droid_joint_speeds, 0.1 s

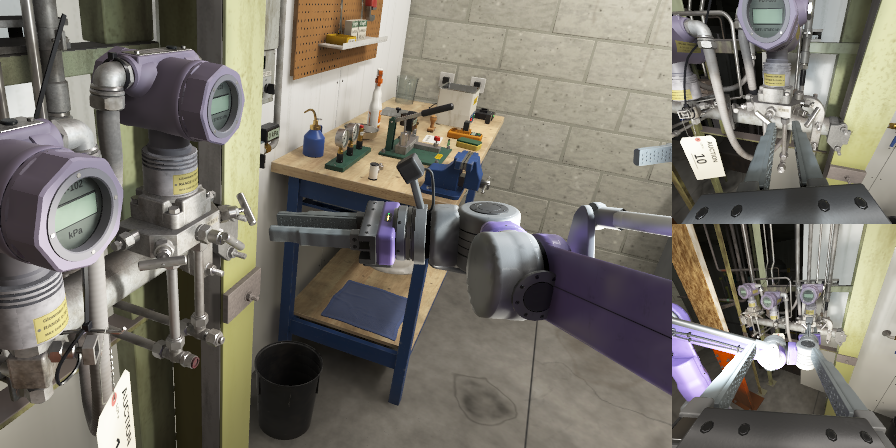R joints 35 -32 68 80 106 90, 249 -74 1368, 29 94 -20, 94 -32 -15, 80. L joints -20 -4 104 94 -76 102, 482 240 1219, 56 82 -13, 83 -54 13, 23. Torso joints 309. Camera -60 426 1495, 82 -39 -42, -38 -92 10

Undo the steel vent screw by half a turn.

[0.00, 0.00, 0.00, 0.00, 0.00, 0.00, 0.00, 0.00, 0.47, -0.38, 0.30, -0.31, -1.34, 0.72, 0.000]
